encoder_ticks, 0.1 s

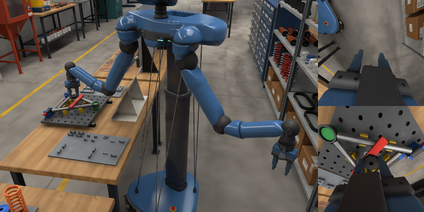R joints 70 23 95 0 -114 -152, 249 -675 158, 3 -6 -100, 99 -13 4, 42. L joints 95 32 83 0 -114 85, 37 745 172, 0 1 -100, 0 100 1, 47. Torso joints 718. Base. Camera 1098 996 1028, -63 -61 -48, -68 73 -2
2845,2314,3126,2053,746,314,42,3124,2416,2989,2047,749,3017,47,718,0,0,2048

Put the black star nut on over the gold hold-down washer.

2880,2348,3074,2049,745,203,33,3123,2416,2988,2046,749,3017,47,718,0,0,2048
